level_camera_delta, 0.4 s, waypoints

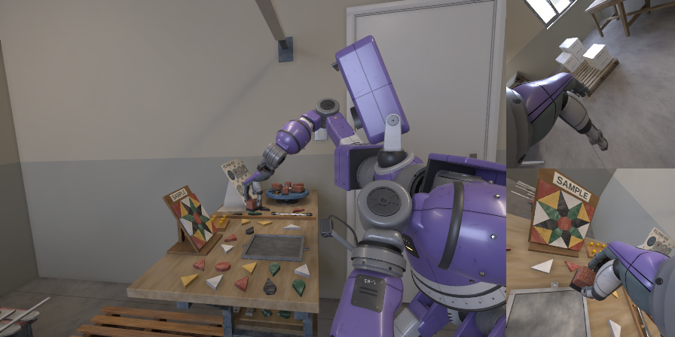R -13 308 1151, 0 100 0, -74 0 67, 28, tips 15 25 124, 23 67 126, 7 67 125, -10 42 56. L 108 322 319, 0 100 0, 53 0 85, 96, tips 15 12 123, 21 -106 124, 4 -106 125, -13 -107 122. Base. Camera 480, -1 15 99, 100 5 0

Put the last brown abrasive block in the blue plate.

R500499500500500500485t502522494i499489497m499489496r500500500 L500500500 B475432500
